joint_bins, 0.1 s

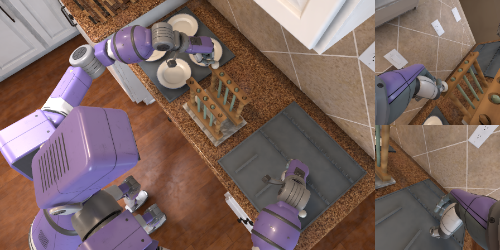R joints 88 63 -59 83 73 -57 7, 603 -375 156, 0 0 -100, 99 17 0, 38, tips 14 20 124, 24 73 126, 6 73 125, -10 40 66. L joints 104 38 -61 85 66 -60 14, 666 111 285, 20 -12 -97, -84 49 -23, 0, tips 35 -65 102, 21 -42 63, 6 -40 64, -10 -38 59. Torso joints 419. Base. Camera 273 -269 1118, 19 27 -94, 74 -67 -5

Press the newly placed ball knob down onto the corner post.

118 137 128 131 131 138 126 100 128 128 128 128 128 128 128 128 128 128 128 128 128 124 128 125 126 129 129 0 128 128 128 128 128 128 128 128 128 128 128 128 128 128 128 128
